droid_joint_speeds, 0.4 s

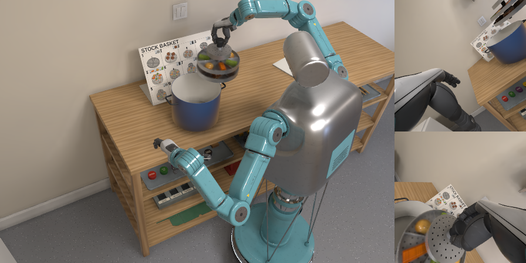R joints 133 16 -92 84 88 -85 66, 533 -26 1245, 3 0 -100, 100 4 3, 22, tips 15 27 124, 24 65 126, 6 63 125. L joints -13 44 80 122 90 -97 -19, 293 520 1092, 34 -6 -94, -93 16 -34, 96, tips 15 12 123, 21 -106 124, 4 -106 125. Torso joints 299. Base. Camera -393 1113 2128, 48 -52 -70, -72 -70 3

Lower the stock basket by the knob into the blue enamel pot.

[-0.14, -0.57, 0.07, -0.73, -0.01, 0.17, -0.45, 0.93, 0.000, 0.000, 0.000, 0.000, 0.000, 0.000, 0.000, 0.000, 0.000, 0.00, 0.00, 0.00, 0.00, 0.00, 0.00, 0.00, 0.00, 0.000, 0.000, 0.000, 0.000, 0.000, 0.000, 0.000, 0.000, 0.000, 0.001, 0.000, 0.000, 0.000]
